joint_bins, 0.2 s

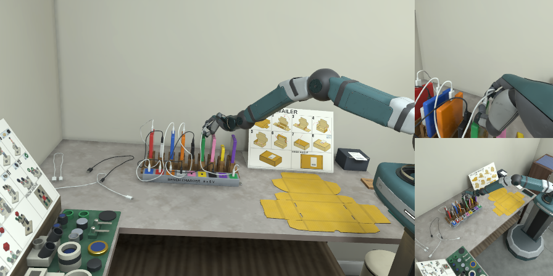R joints 53 74 57 -13 44, 582 -643 182, 64 -15 -75, 3 -97 22, 2, tips 18 36 107, 18 59 108, 7 45 62. Torso joints 767. Base. Camera 695 742 707, -9 -93 -37, -99 6 10

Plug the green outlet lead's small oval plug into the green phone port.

128 129 127 127 126 0 128 129 128 128 127 128 128 128 128 128 128 128 128
